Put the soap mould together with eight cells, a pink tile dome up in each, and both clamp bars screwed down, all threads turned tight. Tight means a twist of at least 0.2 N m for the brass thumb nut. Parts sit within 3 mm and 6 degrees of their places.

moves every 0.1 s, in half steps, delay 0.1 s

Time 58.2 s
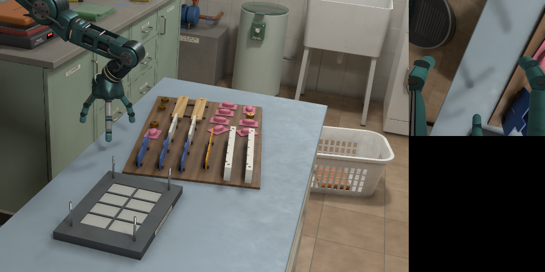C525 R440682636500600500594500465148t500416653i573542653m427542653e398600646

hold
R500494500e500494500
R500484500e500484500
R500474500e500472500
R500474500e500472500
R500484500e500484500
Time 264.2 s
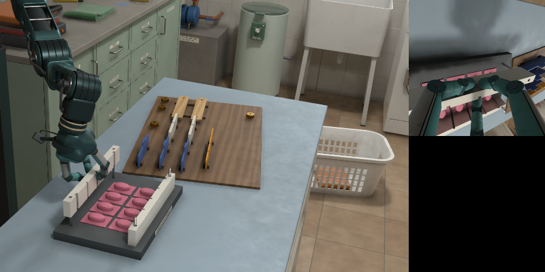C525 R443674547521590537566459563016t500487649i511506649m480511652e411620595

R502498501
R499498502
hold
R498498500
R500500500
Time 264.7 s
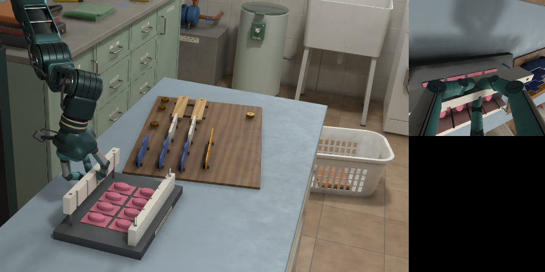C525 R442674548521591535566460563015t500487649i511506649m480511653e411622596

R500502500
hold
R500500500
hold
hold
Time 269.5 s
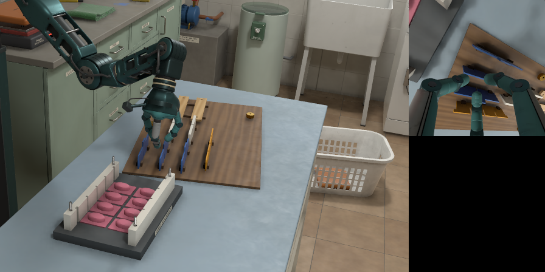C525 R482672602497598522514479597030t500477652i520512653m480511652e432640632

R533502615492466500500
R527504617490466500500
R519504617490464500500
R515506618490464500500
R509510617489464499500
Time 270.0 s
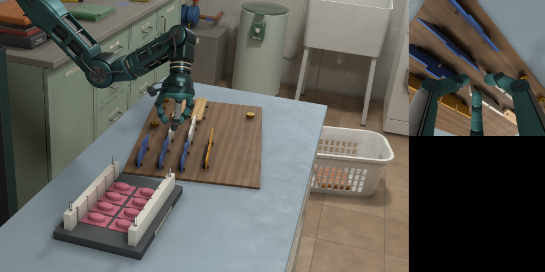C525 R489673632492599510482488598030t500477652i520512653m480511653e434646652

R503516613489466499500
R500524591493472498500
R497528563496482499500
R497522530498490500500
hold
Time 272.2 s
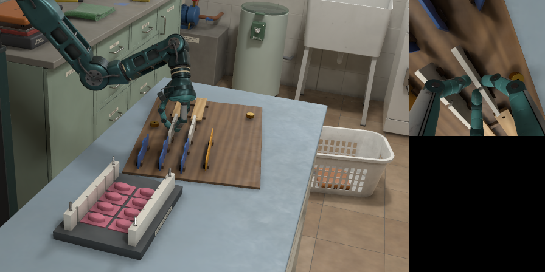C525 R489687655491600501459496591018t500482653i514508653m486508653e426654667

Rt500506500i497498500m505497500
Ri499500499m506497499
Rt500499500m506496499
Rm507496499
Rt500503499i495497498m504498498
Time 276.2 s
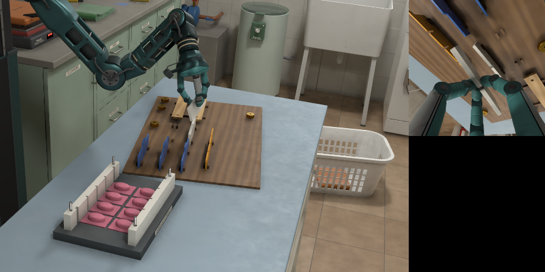C525 R507663647527596497482509598004t500493651i513508653m494504651e439652664

R537492460509546438500
R535494458514546439500
R531496457518546440500
R528498454525546442500
R522498449532548447500
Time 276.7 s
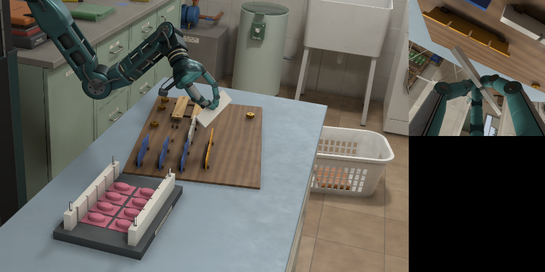C525 R518661634573567484529491595004t500493651i513508653m494504651e428660661

R517500444538548453500
R506498443544550462500
R498498441550550471500
R491498440554550476500
R489498439556550478500
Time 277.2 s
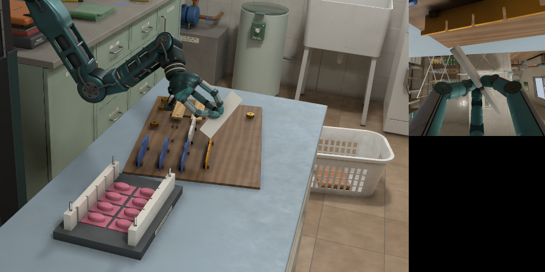C525 R519660621582550473553449567004t500493651i513508653m494504651e427660657

R487500439556548478500
R485498442556548476500
R483500440555548474500
R483498440555548472500
R481500441554548470500
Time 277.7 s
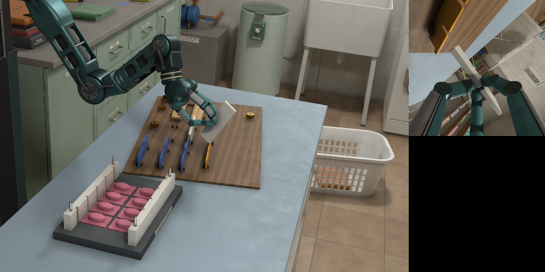C525 R515660603579548461553415501004t500493651i513508653m494504651e430656645

R479500441554546470500
R477500442552546468500
R477498442551546467500
R476500444551546465500
R473500443550546463500
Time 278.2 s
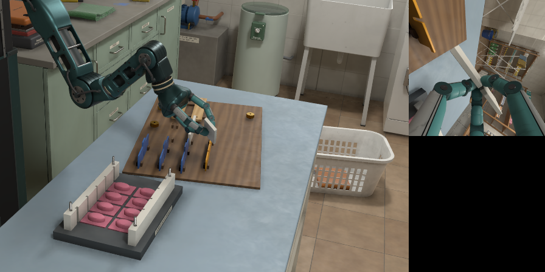C525 R510660588574547451516418445004t500493651i513508653m494504651e425657636

R471500443550546461500
R472500445548546459500
R470502446548546459500
R466502447548546459500
R461502452551546467500
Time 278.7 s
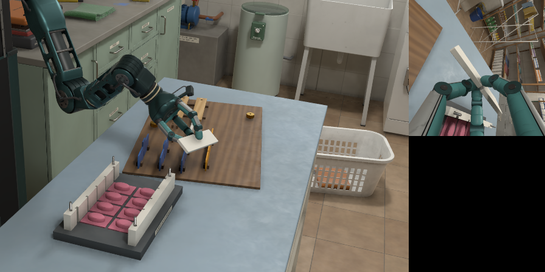C525 R502660574568545442463453420004t500493651i513508653m494504651e415660632

R457502459554546476500
R453502468557546488500
R449502478559546498500
R449504484560546508500
R448506490559546514500
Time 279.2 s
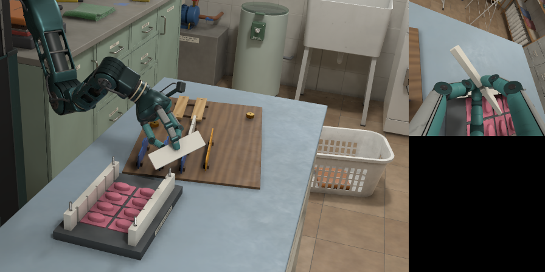C525 R490661566551566444430493429004t500493651i513508653m494504651e413660628

R447510495559548520500
R449514501556548525500
R451520504553548530500
R454526505551546532500
R463534507541534531500
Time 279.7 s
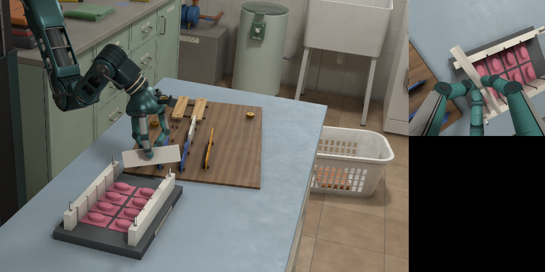C525 R475667567511596475405503468004t500493651i513508653m494504651e419651618

R473536509529520526500
R487524507516510515500
R497508503
hold
hold
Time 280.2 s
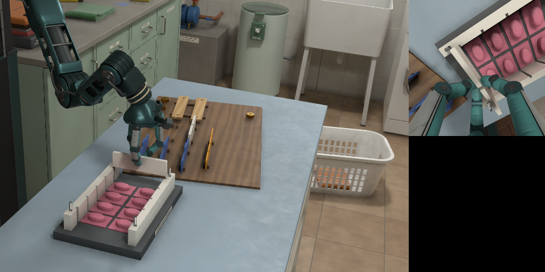C525 R471672568497599489403495478004t500493651i513508653m494504651e420648615

R498500500501502498500
R498500500503504495500
R500506500
R500510502
R499510502
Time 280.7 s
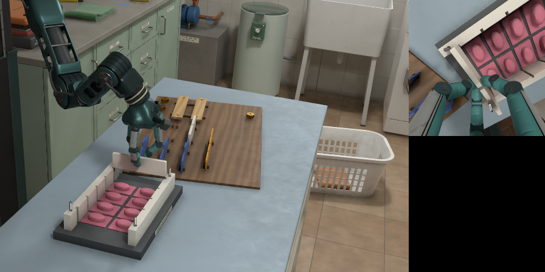C525 R471673569499599490402497479004t500493651i513508653m494504651e419649616

R498506500
R500506500501500504500
R502508500502500508500
R504506499
R502502500501500504500
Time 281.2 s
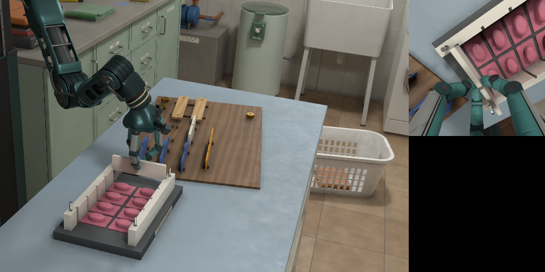C525 R471675569496599491402494479004t500493651i513508653m494504651e420649616

hold
R500498500500500500500
R500502500
R500512500
R500526500
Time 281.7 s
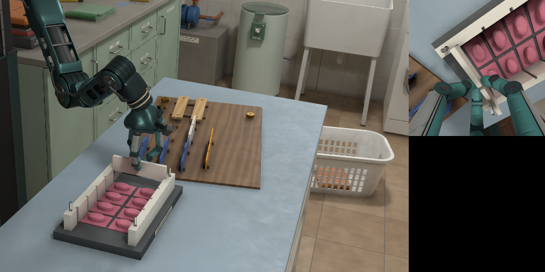C525 R471676569496599491402494479004t500493651i513508653m494504651e420648616

R500534500
R500534500
R498526500
R498514500
R500508500
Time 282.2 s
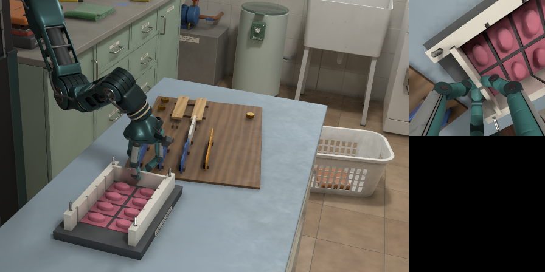C525 R471683569495599491402494479004t500493651i513508653m494504651e419651618

R500506500
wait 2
R500502500
Rt500506496i484491490m510494492
Rt500496500i495497496m499501498
Rt500489502i502501499m490506501
Rt500488502i503502499m489506501
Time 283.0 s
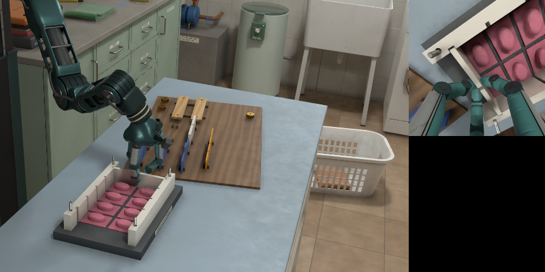C525 R471684568495599491402494479006t500491650i514508653m493504651e418651618

Rt500489502i503502500m489506502
Rt500496500m495503501
Rm499501501
R500496500t500501500
R500484500t500501500
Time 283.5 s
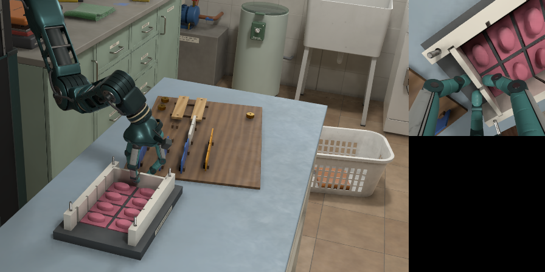C525 R471684569495599491402494479024t500480652i517510652m482510653e418651618

R500472500
R500464500
R500466500
R500478500
hold
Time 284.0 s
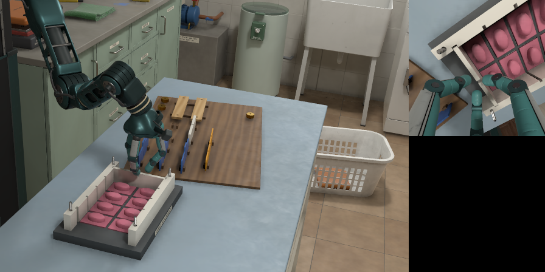C525 R471678569496599491402494479023t500480652i517510652m483510653e420649616

hold
hold
R515488517502494500500t500496500i503502500m497502500
R532478537505488497500
R550478562509482496500t500497500
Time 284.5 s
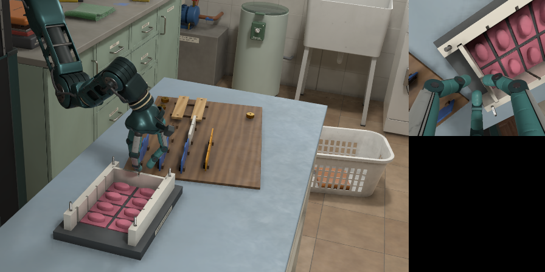C525 R473675571496600492403494476026t500479652i518511652m482510653e421649616

R561486580511478495500
R564492591513474495500
R563494594513474495500
R557496597514474497500
R554496600514474497500
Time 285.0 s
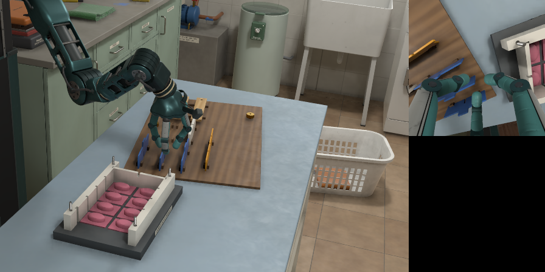C525 R489672595501600503411502455030t500477652i520512652m480512653e429647623

R549498603516474496500
R543500605516474498500
R537502606514474499500
R533502607514474499500
R527504609516472498500
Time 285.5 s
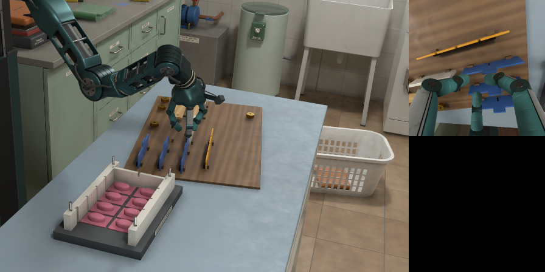C525 R499672620501599514423510437030t500477652i520512652m480512653e435647630

R521506610516472500500
R516510612515474502500
R512516606513476503500
R506526583511480501500
R503530555508486500500
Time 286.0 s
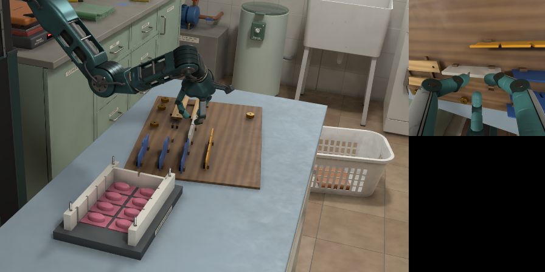C525 R504675648495597526439517423030t500477652i520512652m480512653e439648640

R500522527
hold
hold
hold
R500518500
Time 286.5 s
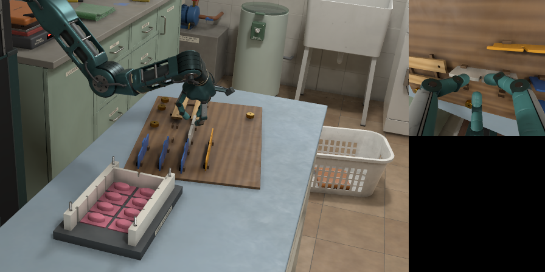C525 R504679653494596528442519421030t500477652i520512652m480512653e439649643

R500538500502500500500
R500544498
R500536498
R500522500
hold
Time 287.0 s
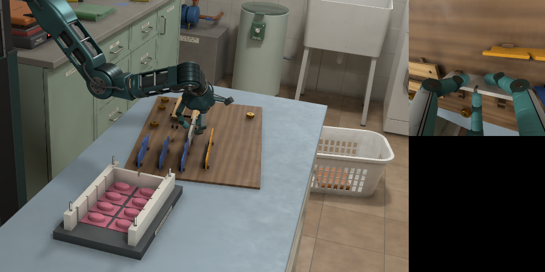C525 R504687653494596529442520421030t500477652i520512652m480512653e437651643

hold
hold
Rt500505500i496498500m505497500
hold
Ri496498500m505497500
Rt500505500i496497500m505497499
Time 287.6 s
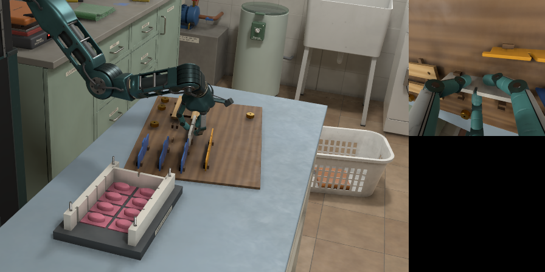C525 R504687653494596529442520421021t500481652i517510652m484509653e437651643

Rt500505500i496498500m505497500
Ri496497500m505497500
Rt500505500i495497500m501500500
Rt500505500m500500499
Rt500506500i499500500
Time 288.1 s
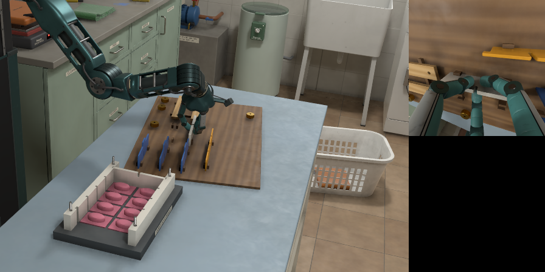C525 R504687653494596529442520421012t500487653i512507653m486508653e437651643

Rt500506499
Rt500506499
Rt500503498i495497498m506497497
Rt500505497i491495496m511494495
Rt500506496i489494494m513493493
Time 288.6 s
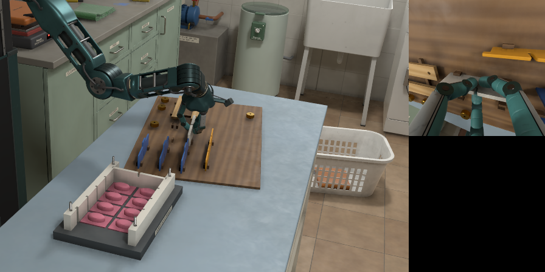C525 R504687653494596529442520421007t500491652i509505652m486508653e437651643

R500494500
R500480500i493496496
R500462500t500506497i493496496m511493495
R500448500
R500452500
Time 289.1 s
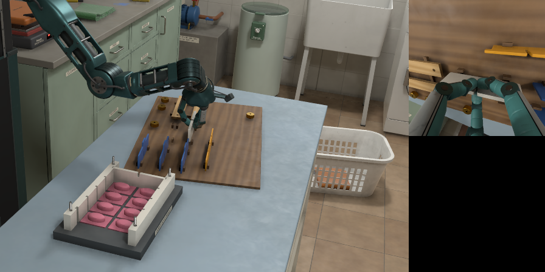C525 R504681653494596529442520421005t500492652i507504651m486508653e438650643

R500474500
hold
R500500500
hold
R500486494500502500500t500510494i488493492m516490490
R504464483500506500500t500513492i484491489m520488487
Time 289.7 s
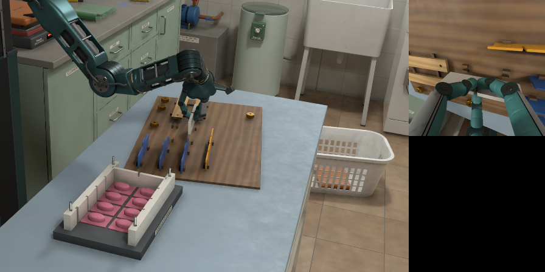C525 R504677653494596529442520421005t500492652i507504651m486508653e439649643

R508448457498516500500
R512448425499528502500t500513493
R514456400500538502500
R513468387500540500500
R506480383500542500500
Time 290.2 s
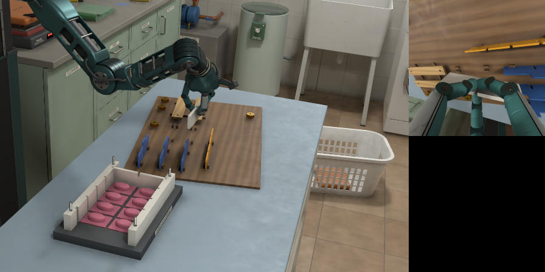C525 R507665633501596529424519438004t500493651i506504650m486508653e441643632

R501486382498542500500
R496492384498542500500
R489492383498540500500
R483496385500540500500
R479498384500540500500
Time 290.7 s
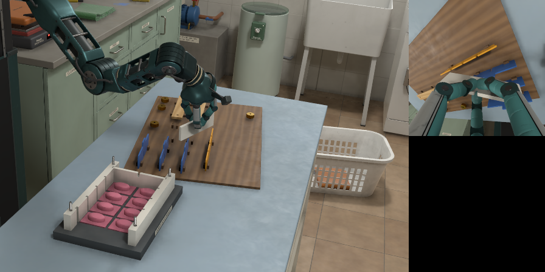C525 R506663602510596527406519470004t500493651i506504650m486508653e437638619

R474500387500540500500
R468500388500540500500
R462498390500538500500
R458500389498538500500
R454500392498538500500
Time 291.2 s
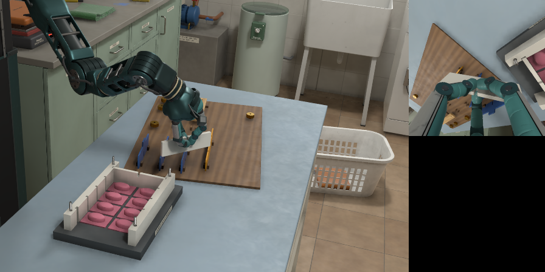C525 R499663576518595524402519501004t500493651i506504650m486508653e431635610

R449500395500538500500
R444502399500536500500
R440502400500536500500
R436502403500536500500
R433504404500536500500
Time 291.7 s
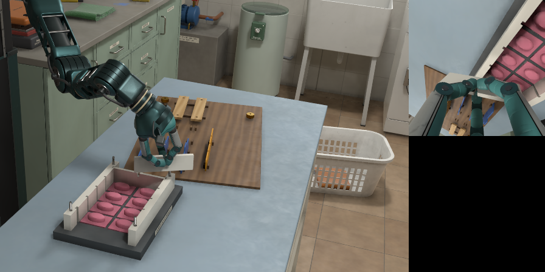C525 R483663546525595516409518536004t500493651i506504650m486508653e421630598

R429506406500536500500
R424510412500536500500
R421512415500534500500
R420518419500534500500
R429526431500530500500
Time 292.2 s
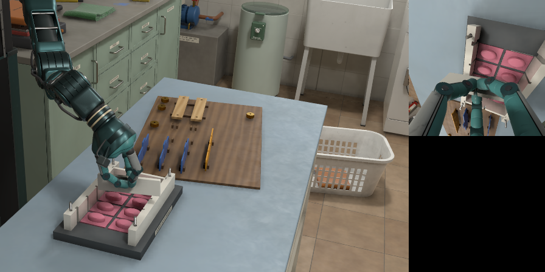C525 R464666523529595509424518563004t500493651i506504650m486508653e411625590

R449536453500522500500
R471534474500512500500
R489518490
hold
hold
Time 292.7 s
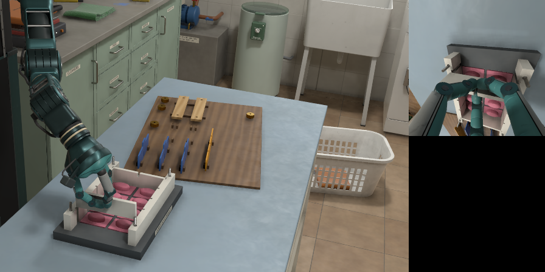C525 R456672516531595506431517571004t500493651i506504650m486508653e407623588

hold
R500500500498500507500
R500500500497500513500
R502504500
R500508502499502504500
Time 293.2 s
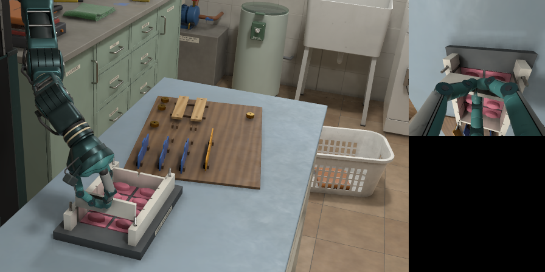C525 R456673516525597505430514570004t500493651i506504650m486508653e409622588

R500510500
R502506500500500500500
R500506500499500494500
R499510502498500490500
hold
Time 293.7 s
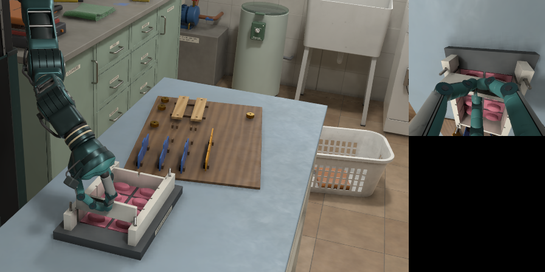C525 R456675516528596504431517571003t500493651i506504650m486508653e408625589

R498502500
hold
hold
R500512502
R500526502500500498500
